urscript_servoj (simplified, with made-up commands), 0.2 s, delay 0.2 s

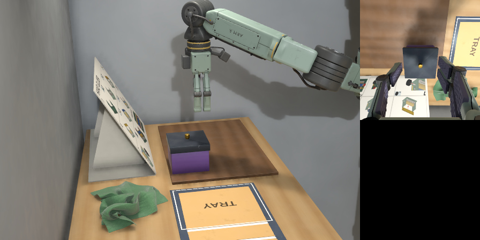R joints -51 108 74 80 75 108 140, 766 86 200, 1 0 -100, -11 99 0, 70. Torso joints 583. Base. Camera 835 1383 620, -1 -94 -34, -100 2 -4
servoj([-0.8983, 1.8840, 1.2846, 1.3965, 1.3042, 1.8888, 2.4460])
rq_move(107)
set_torso([0.583])
set_base([0.000, 0.000, 0.0000])

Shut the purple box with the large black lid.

servoj([-0.9129, 1.8982, 1.2642, 1.4164, 1.2793, 1.9085, 2.4289])
rq_move(1)
